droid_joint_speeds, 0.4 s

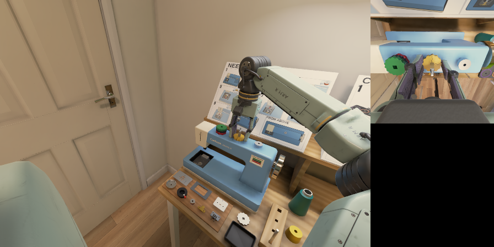R joints 19 111 -76 79 -71 107 -116, 726 218 264, 0 0 -100, 2 -100 0, 42. Torso joints 576. Base. Camera 224 60 591, 65 57 -50, 66 -75 0

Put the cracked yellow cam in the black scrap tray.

[-0.02, 0.03, 0.02, -0.05, 0.02, 0.03, -0.02, 0.73, 0.000, 0.000, 0.000, 0.000]
